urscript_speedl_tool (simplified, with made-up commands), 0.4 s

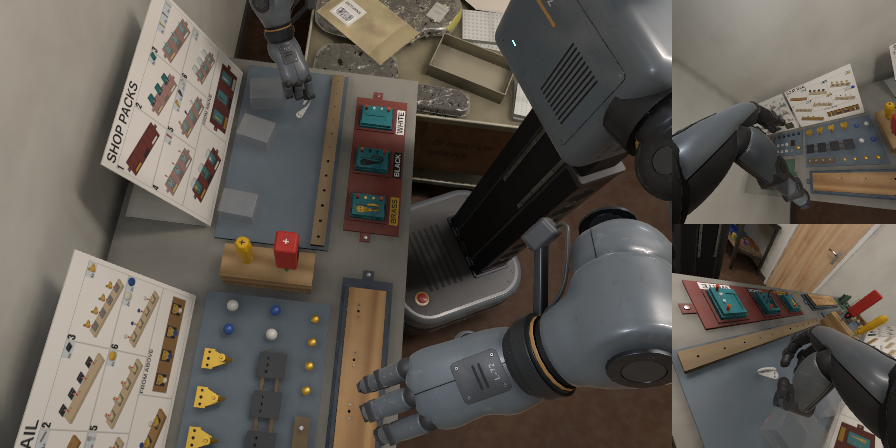R -31 1037 735, 1 100 -1, 39 -2 -92, 6, tips 17 30 108, 25 62 109, 6 44 75, -13 40 67. L 120 540 43, 0 100 0, 94 0 34, 96, tips 17 13 122, 29 -106 123, 6 -107 125, -18 -107 121. Base. Camera 1097, 5 93 36, 100 -6 0

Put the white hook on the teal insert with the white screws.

right: speedl(in_tool([0.010, 0.019, 0.016, 0.02, 0.00, 0.00]), a=5)
right: rq_move(239)
right: set_thumb([0.000, 0.000, 0.000])
right: set_index([0.000, 0.000, 0.000])
right: set_middle([0.000, 0.000, 0.000])
right: set_ring([0.000, 0.000, 0.000])
left: speedl(in_tool([0.000, 0.000, 0.000, 0.00, 0.00, 0.00]), a=5)
left: rq_move(0)
left: set_thumb([0.000, 0.000, 0.000])
left: set_index([0.000, 0.000, 0.000])
left: set_middle([0.000, 0.000, 0.000])
left: set_ring([0.000, 0.000, 0.000])
set_base([0.000, 0.000, 0.000])
